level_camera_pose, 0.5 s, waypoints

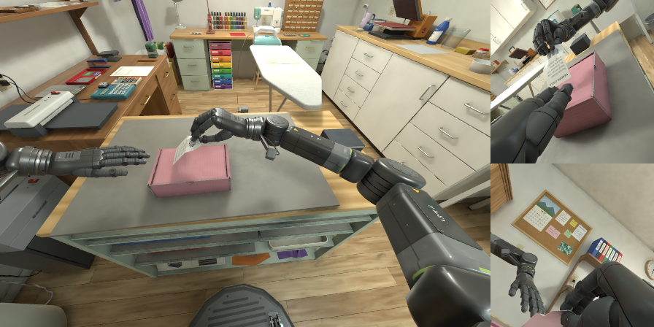R -125 290 355, -87 48 -10, -47 -88 -4, 0, tips 15 41 124, 22 51 125, 4 53 125, -12 50 121, -27 49 109. L -354 392 279, 28 95 14, -84 31 -44, 30, tips 55 -104 75, 27 -143 97, 4 -154 102, -18 -144 98, -40 -123 85. Base. Head -9 39. Camera 467, 2 74 67, 100 -3 0
R469572339413548490453412496000t500500500i500500500m500500500r500500500l500500500 L412598320528595514416531456030t500500500i500500500m500500500r500500500l500500500 B500500500 E500500

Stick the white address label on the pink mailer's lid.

R465574337413547488453412494000t502507498i499493497m500499500 L411598320527595514416531456030
